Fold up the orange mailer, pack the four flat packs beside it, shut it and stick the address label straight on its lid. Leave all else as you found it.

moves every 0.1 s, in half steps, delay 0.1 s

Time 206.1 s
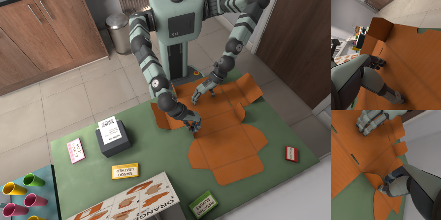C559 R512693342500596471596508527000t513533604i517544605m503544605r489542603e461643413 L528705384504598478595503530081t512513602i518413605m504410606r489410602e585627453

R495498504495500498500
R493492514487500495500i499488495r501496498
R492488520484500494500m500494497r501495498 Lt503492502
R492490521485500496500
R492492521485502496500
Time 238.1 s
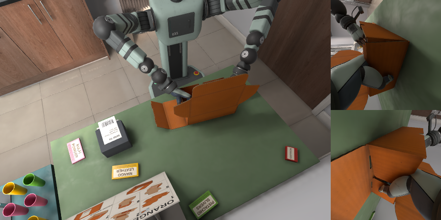C559 R507698365510563423598505517000t509532604i518541605m502542604r490541603e426626424 L559701380516582445597498526003t513467602i517452604m503451604r490451601e605630466

L504548503
Li498515492r500504499
hold
hold
L505546502t505469482i495511494m501505497
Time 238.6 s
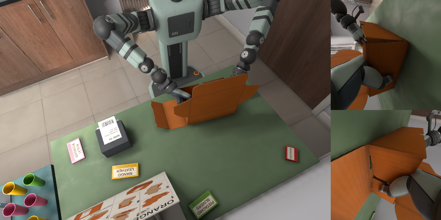C559 R507698365510563423598505517000t509532604i518541605m502542604r490541603e426626424 L558701380516582445596499527003t512468603i522454603m503452603r489452601e605630466

L505544502t504475487i495507496m501503498r501503499
Lt504479491i496505498m501501499r500502499
L504542500t503483493i499504499m500501500
L507540501t503485494i499503499m501500500r500501500
Lt503486495i499502499
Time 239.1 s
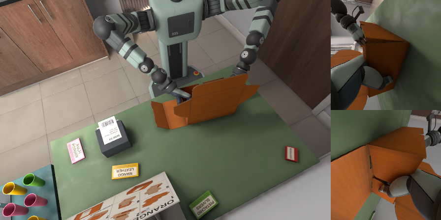C559 R507698365510563423598505517000t509532604i518541605m502542604r490541603e426626424 L558701380516583446596499526005t511469603i518453603m504452603r489452601e605630466

L506538499t503487496m500499500
Lt503488496i500501499
L506540499t503488496i500501500
Lt503488496r500501500
Lt503489497
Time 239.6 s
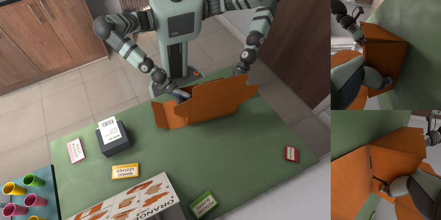C559 R507698365510563423598505517000t509532604i518541605m502542604r490542603e426626424 L558701380516583446597499526006t511470603i518452603m504451604r489452602e605631466

Lr500500499
Li500501500r500499500
hold
Lr500501500
hold
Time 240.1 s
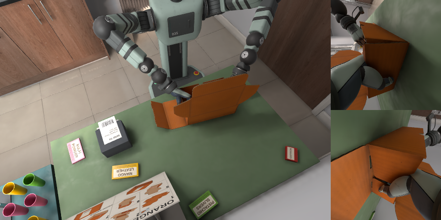C559 R507698365510563423598505517000t509532604i518541605m502542604r490541603e426626424 L558701380515583446597499526007t511471603i518452604m503450604r489451602e605631466

L507536501t503490497
L507522501t501495499i500500499r501500500
L507500501t500501500i500499500r500499500
L506494499m500499500r500499500
L504494500t500502500m500499500r500499500
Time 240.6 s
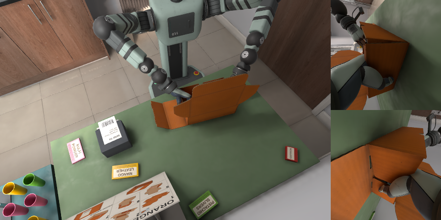C559 R507698365510563423598505517000t509532604i518541605m502542604r490541603e426626424 L558701380516583447597498525007t511471604i518451604m503450604r490451602e604630466

Li500499500m500499500r500499500
Li500500499m500499500
Li500501500
hold
Lt502502501i500496501m500499501
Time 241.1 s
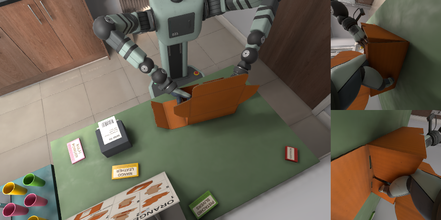C559 R507698365510563423598505517000t509532604i518541605m502542604r490541603e426626424 L559700380515582445597499524012t511472604i518448604m503448604r490449602e605630467

L502502499t502498501m500502501
Lm500503501
Lt501496500m500499500
Lt500495500
Lt500495500
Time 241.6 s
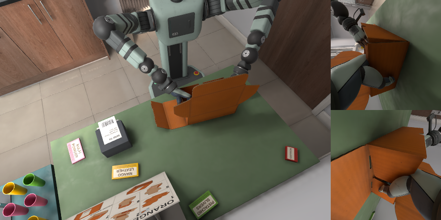C559 R507698365510563423598505517000t509532604i518541605m502542604r490541603e426626424 L559700380514582445597499524012t513471604i518445605m503448606r489448602e605630467

Lt500497500
Lt501489496i500506499m500504499r500502499
Lt503474487i499515495m500509497r500505498
Lt506463475i499522491m501513495r501507497
Lt506464475
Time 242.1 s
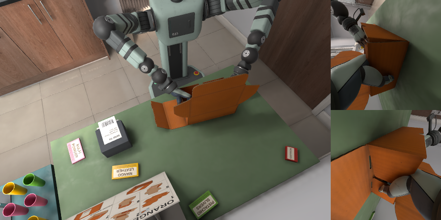C559 R507698365510563423598505517000t509532604i518541605m502542604r490541603e426626424 L559700380515582445597499524005t513466604i518449604m503448605r489449602e605630467

L499502498t506464475i499519492m501512495
hold
Li498519491
hold
hold
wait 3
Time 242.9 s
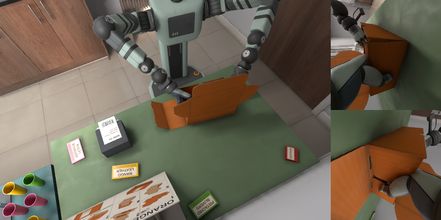C559 R507698365510563423598505517000t509532604i518541605m502542604r490541603e426626424 L559700380515582445597499524003t513465604i515450604m504450605r490449602e605630467

hold
L499512498
L499522498
L499532498
L501538497
L502540499
hold
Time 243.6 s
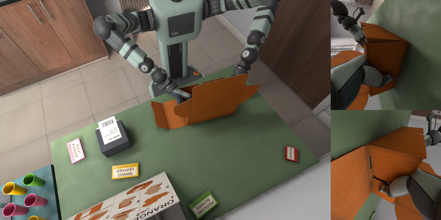C559 R507698365510563423598505517000t509532604i518541605m502542604r490541603e426626424 L559701380515582445597500525003t512467604i515451603m504451604r490450601e605630467

hold
Lt507465478i501516493m500509496r500503499
Lt505471484i502512495m500507497r500502499
Lt505475488i502509497m499506498r500502500
Lt504478490i503507498m500505498r500501500
Lt504480491i501506498m500504498
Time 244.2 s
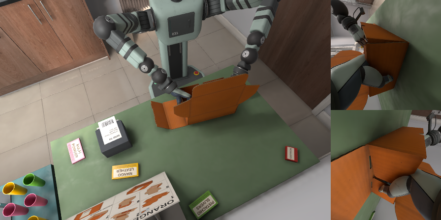C559 R507698365510563423599505517000t509532604i518541605m502542604r490541603e426626424 L559701380515582445597500525003t511467604i517451604m504451604r490450601e605630467

Lt504482492i500505498
Lt504483493i500504498m500503498
Lt503484494m500503499
L504540498t503484494i500503499
Lt503485494m500502499
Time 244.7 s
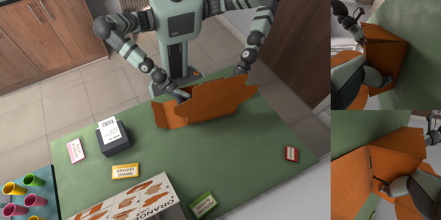C559 R507698365510563423598505517000t509532604i518541605m502542604r490541603e426626424 L559701380515582445597500525005t511468604i517451603m504451604r490450602e605630467

Lt503485495
hold
L504538498i500503499
L504534498t502490497i500502500m500501500
L504514498t501497499i500501500r500501500
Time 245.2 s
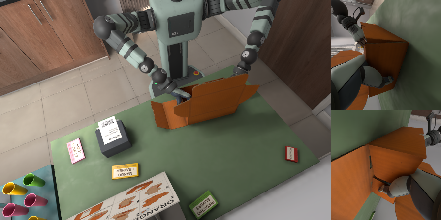C559 R507698365510563423598505517000t509532604i518541605m502542604r490541603e426626424 L558701380514582445597500525005t511468604i517451604m503451604r490450602e605631467

L504496498t500501500i500499500m500499500r500499500
L504494498
Lt500501500i500499500m500499500r500499500
Lt500501500m500499500r500499500
Lt500502500i500499500m500498500r500498500
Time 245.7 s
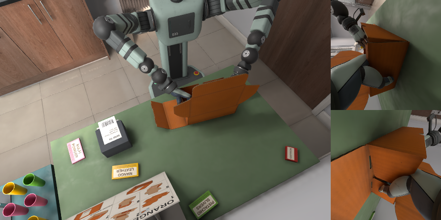C559 R507698365510563423598505517000t509532604i518541605m502542604r490541603e426626424 L559700380515583445597499524009t511470604i517449604m503449604r489449602e605630467

Li500499499m500499499r500498500
hold
L499500498t502498500i500497501m500501501r500502500
L499502498t502496500i500496501m500502501r500504500
Li500496501m500503501r500504500
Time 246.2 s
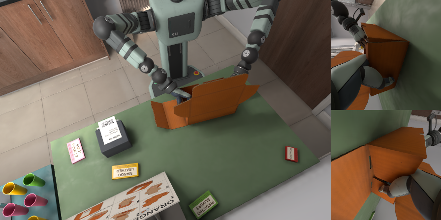C559 R507698365510563423598505517000t509532604i518541605m502542604r490541603e426626424 L559700380515582445597499524012t512471604i517446604m503447605r489448602e605630468

Lt501496500m500504500
Lt500499500m500500499r500501500
Lt502483493i500510498m500504498r500503499
Lt505469483i500519494m500508496r501505498
Lt506463475i500523491m501512495r501507497
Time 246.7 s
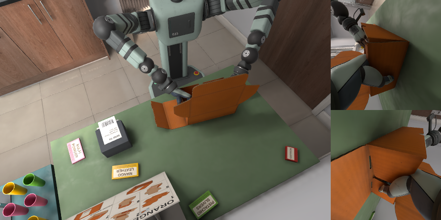C559 R507698365510563423598505517000t509532604i518541605m502542604r490541603e426626424 L559700380515582445597499524006t513467604i517447604m503449605r489449602e605630467

Li499517492m501512494
Lt506464475i497517492m501513494
hold
hold
hold
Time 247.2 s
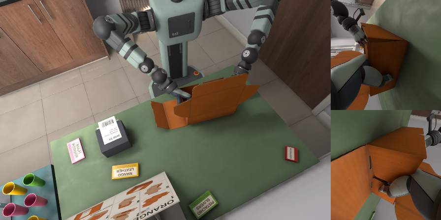C559 R507698365510563423598505517000t509532604i518541605m502542604r490541603e426626424 L559700380515582445597499524003t512466603i513450603m504450604r489450602e605630467

hold
L499510498
L499520498
L499530498
L502538499
L502538499
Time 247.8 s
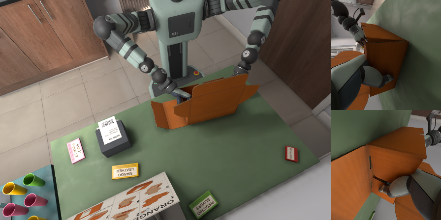C559 R507698365510563423598505517000t509532604i518541605m502542604r490541603e426626424 L559701380514582444597500525003t512467604i514451603m504451604r490450602e605630467

L502538499
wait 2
Lt506468481i503512495m500509496r500504499
L502538499t505473486i503509497m500507497r500503499
L502540499t504477489i502507498m500506498r500502499
Lt504479491i500505498m501505498
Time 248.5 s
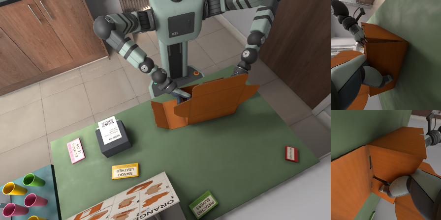C559 R507698365510563423598505517000t509532604i518541605m502542604r490541603e426626424 L559701380514582444597500525003t511467604i517451603m503451604r489450602e605630467

Lt503481492i500504499m501504499r501502500
Lt503483493i500503499r501501500
Lt503484494m500503499
L502540499i500502499
Lt503485495
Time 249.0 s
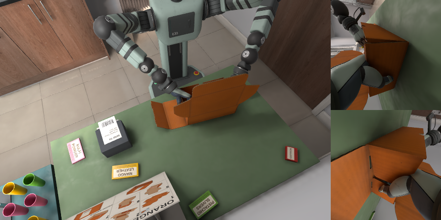C559 R507698365510563423598505517000t509532604i518541605m502542604r490541603e426626424 L559701380514582445597500525005t511468604i517451603m504451605r490450602e605630467

hold
hold
L504514498t503487496i500501500m500502499
L504494498t501495499m500501500
L502492499t500501500i500501500m500501500r500501500
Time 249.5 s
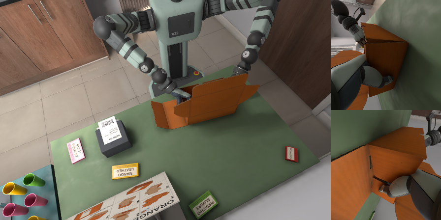C559 R507698365510563423598505517000t509532604i518541605m502542604r490541603e426626424 L559701380514583446597500525005t511468604i517450603m503450605r490450602e605630467

Lt499502500i500500499m500500499r500500499
Lm500500499r500499500
Lt499501499i500499499m500499499
Lt500502500i500498500m500498500r500497500
L499498498r500498500
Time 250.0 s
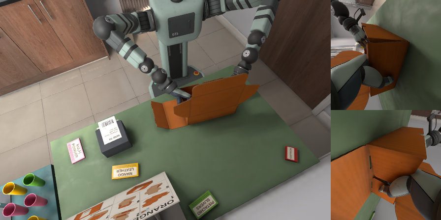C559 R507698365510563423598505517000t509532604i518541605m502542604r490541603e426626424 L559700380514582445597500524009t510470604i517448603m503448605r490448602e605629468

hold
Lt500502500i500499500m500499500r500499500
Lt501507500i500495501m500496500r500496500
Lt501507500i500493501
Li501494501
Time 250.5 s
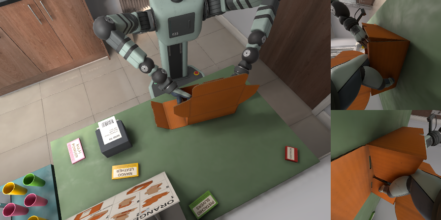C559 R508698365510563423598505517000t509532604i518541605m502542604r490541603e426626424 L559700380514582444597500524018t511475604i517444604m503445605r490445602e605629468

Lt501503500i501497501r500498500
hold
Li500501500
Li500502500
Li500503500
Rt509538476i498479488m502490494
R495526498491498500500t508533482i498483491m502492496r500494497
R495528498488498499500t507529485i498485492m501493496r500495497
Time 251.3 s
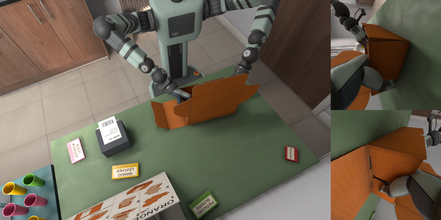C559 R508698365510563423598505517000t509532604i518541605m503542604r490541603e426626424 L559700380514582444597500524024t512479604i518442605m503443605r490442602e605629468

R492530497488500499500t506526488i499487494m500494497
R490532498488500499500t506524489i499488494r501495498
Rt505523491i499489495m502495498r501496498
R491532500488498499500t505521491
Rt505520492i501489496
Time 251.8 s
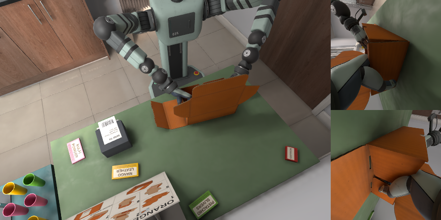C559 R508698365510561422599505516000t509532604i515542605m503542605r489541603e426627424 L559700380514582444597500524023t512479604i518443605m503443605r490442602e605629468

Ri497491496m500496498
Rt504520492
hold
hold
Rt504519493
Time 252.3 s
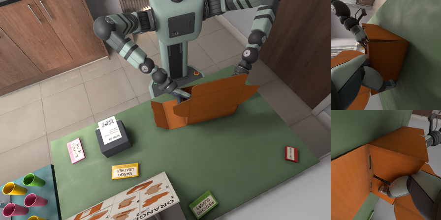C559 R508698365510561421599505516000t510532604i518542605m504542605r489541603e426627424 L559700380514582444597500524023t512479604i518443605m503443605r490442602e605629468

Lt501499500m500501500r500501500
L497508499m500499500r500503500
L497514499t501489498i500505499m500503500
L500518500t500499500i500500501m500501500r500501500
L500522500t500499500i500501500m500501500r500501500
R493532499 L502526499t501486496i499508498m500505499
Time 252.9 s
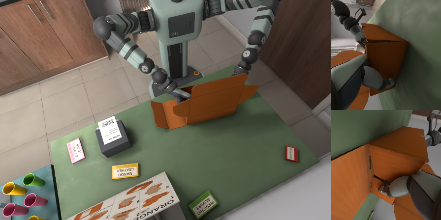C559 R508698365510561421599505516000t510531604i518542605m504542605r489541603e426627424 L559700380513582444597501524016t513473603i518445605m503444605r490444602e605630467

L502532499t500501501i500501500m500501501
L503536501t500494498i500504499m500502499
L504538500t499508502i500496501m500498501
L506540499t500506501i500498501m500499500
L506540499t500507502
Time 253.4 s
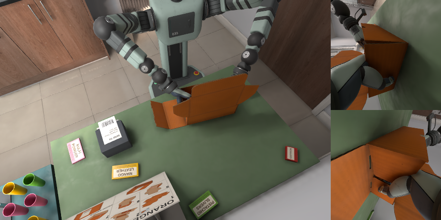C559 R508698365510561421599504516000t510531604i518542605m504542605r489541603e426627424 L558701380513583445597501524011t513471603i517448604m503446605r490445602e605631466

Lt500502500
L509538500
Lt500499500
hold
Lt500499500i500503500m500501500r500501500
Lt500495500i500506500m500505500r500505500
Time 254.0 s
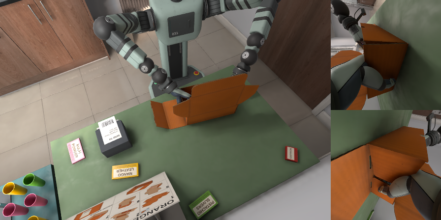C559 R507698365510561421599504516000t510531604i518542605m504542605r489541603e426627424 L558702380513583446597501524018t512476605i517446606m503445605r490445602e605631466

Lt500495500i500506500
Lt500495500i500507500m500505500r500505500
Lt500495500i500507500m500505500r500505500
Lt500500499i500507500m500505500r500505500
Li500502499m500505500r500505500
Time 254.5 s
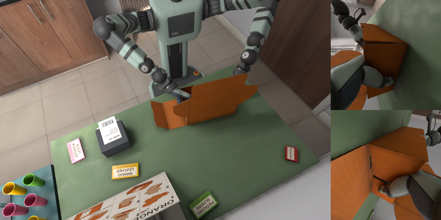C559 R507698365510561421599505516000t510531604i518542605m504542605r489541603e426627424 L558702380513583446597501524007t512472605i518453607m503452605r490452602e605631466

Lt501493498i500507498m500501499r500502500
Lt502481494i499512495m500503497r500503499
Lt503472489i498518492m501506496r500504498
Lt504470486i498519491m501507496r500505498
hold
hold
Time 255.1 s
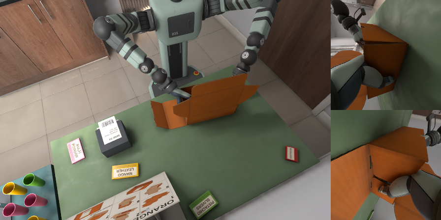C559 R507698365510561421599505516000t510531604i518542605m504542605r489541603e426627424 L557702380513583446597501524004t513471604i518455606m504454604r489454602e604631466

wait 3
R496518502t504518493i499492496 L504518500t503475489i498517493m500505498r501504498
R501506506 L501502502t502477491i498515494
R510502515t504517494i499492497m500497498 L508498512t502479492i498514494m499504498r501503499
R517502527r501497499 L518498524t502481493
R522504536t503516494 L524500533t502482493i500513494
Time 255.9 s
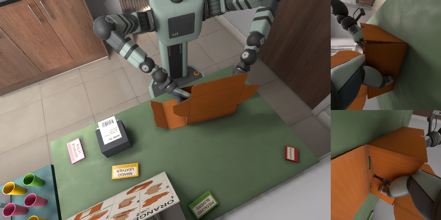C559 R508698365510560421599505516000t511531604i519543605m503542605r489541603e426626425 L558702380513583446597500524004t513471605i516454606m504453605r489453602e605629467

R523506534 L526502532i502513495
R515508522 L518512518496500497500t502483493m501504498
R504508509 L507522505499500494500t502483494i501512495r500503499
L503530501501500493500t501484494i499512495
Rt501512496i498493497m500497499 L504536503501500493500
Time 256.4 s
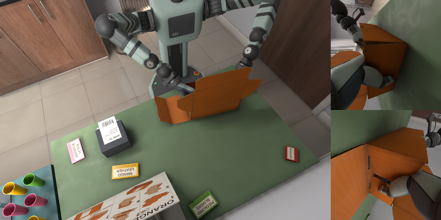C559 R512698371511558420598505517000t512532604i519543606m503542605r489541603e429624425 L562702386515582445597498524004t513471605i519454606m503453605r489453603e608629472

Rt500504499i499498499m500499500r500499500 L504536505i498511496m500503499
Rt500499500i500501500m500501500r500501500 L506536504
hold
Rt500499500i501501500m500501500r500501500
Rm500502500r500502500
Rt500498500i500503500m500503500r500504500 L506534504498500496500
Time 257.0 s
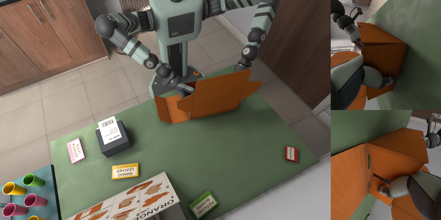C559 R512698372511558419598505517002t511529605i519545606m503543605r489542603e429624424 L561702386517582446597496524004t512472605i517455606m504454604r489454602e607628471

Rt500494500i500508500m500508500r501507499
Rt501492499i499509500m500509500r500510499
Rt501492499r500509500
Rt501495499i499503500r500506500
Rt501497499
